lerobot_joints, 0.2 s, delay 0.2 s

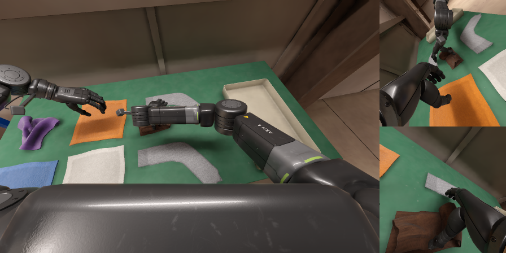R joints 62 -13 -93 73 21 -89 96, 438 176 841, 8 -1 -100, 99 -10 8, 96, tips 15 -24 116, 21 118 117, 4 118 118, -13 119 115, -28 116 94. L joints 37 80 -41 90 123 -73 -78, 384 414 952, 2 -8 -100, -24 97 -9, 46, tips 15 -16 124, 21 -77 125, 4 -77 125, -13 -77 122, -27 -79 110. Torso joints 332. Base. Head 0 60. Camera 65 4 1406, 48 0 -88, 0 -100 0
{"right_j1.pos": 62.2, "right_j2.pos": -13.1, "right_j3.pos": -93.2, "right_j4.pos": 73.3, "right_j5.pos": 20.7, "right_j6.pos": -89.3, "right_j7.pos": 96.1, "right_grip.pos": 100, "right_thumb_x.pos": 15.3, "right_thumb_y.pos": -24.1, "right_thumb_z.pos": 116.0, "right_index_x.pos": 21.1, "right_index_y.pos": 117.7, "right_index_z.pos": 117.2, "right_middle_x.pos": 4.0, "right_middle_y.pos": 118.3, "right_middle_z.pos": 117.6, "right_ring_x.pos": -12.7, "right_ring_y.pos": 118.8, "right_ring_z.pos": 114.6, "right_little_x.pos": -28.2, "right_little_y.pos": 115.6, "right_little_z.pos": 93.7, "left_j1.pos": 37.1, "left_j2.pos": 80.5, "left_j3.pos": -41.3, "left_j4.pos": 89.8, "left_j5.pos": 123.1, "left_j6.pos": -72.9, "left_j7.pos": -77.9, "left_grip.pos": 48, "left_thumb_x.pos": 15.3, "left_thumb_y.pos": -16.2, "left_thumb_z.pos": 124.1, "left_index_x.pos": 20.8, "left_index_y.pos": -77.3, "left_index_z.pos": 125.5, "left_middle_x.pos": 3.9, "left_middle_y.pos": -77.0, "left_middle_z.pos": 125.3, "left_ring_x.pos": -12.7, "left_ring_y.pos": -77.4, "left_ring_z.pos": 121.8, "left_little_x.pos": -27.2, "left_little_y.pos": -79.3, "left_little_z.pos": 109.7, "t1.pos": 332.1, "forward.pos": 0.0, "left.pos": 0.0, "turn_left.pos": 0.0, "pan.pos": 0.0, "tilt.pos": 60.2}

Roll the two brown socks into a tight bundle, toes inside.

{"right_j1.pos": 61.9, "right_j2.pos": -13.0, "right_j3.pos": -93.4, "right_j4.pos": 73.1, "right_j5.pos": 20.5, "right_j6.pos": -89.0, "right_j7.pos": 96.2, "right_grip.pos": 100, "right_thumb_x.pos": 15.3, "right_thumb_y.pos": -24.4, "right_thumb_z.pos": 116.4, "right_index_x.pos": 21.1, "right_index_y.pos": 117.8, "right_index_z.pos": 117.1, "right_middle_x.pos": 4.0, "right_middle_y.pos": 118.4, "right_middle_z.pos": 117.6, "right_ring_x.pos": -12.7, "right_ring_y.pos": 118.7, "right_ring_z.pos": 114.6, "right_little_x.pos": -27.8, "right_little_y.pos": 115.0, "right_little_z.pos": 93.5, "left_j1.pos": 37.1, "left_j2.pos": 80.5, "left_j3.pos": -41.3, "left_j4.pos": 89.8, "left_j5.pos": 123.1, "left_j6.pos": -72.9, "left_j7.pos": -77.9, "left_grip.pos": 48, "left_thumb_x.pos": 15.3, "left_thumb_y.pos": -16.5, "left_thumb_z.pos": 124.3, "left_index_x.pos": 20.7, "left_index_y.pos": -77.2, "left_index_z.pos": 125.3, "left_middle_x.pos": 3.9, "left_middle_y.pos": -76.7, "left_middle_z.pos": 125.4, "left_ring_x.pos": -12.6, "left_ring_y.pos": -76.7, "left_ring_z.pos": 121.6, "left_little_x.pos": -27.1, "left_little_y.pos": -79.2, "left_little_z.pos": 109.6, "t1.pos": 332.0, "forward.pos": -0.1, "left.pos": -0.2, "turn_left.pos": 0.0, "pan.pos": 0.0, "tilt.pos": 60.2}
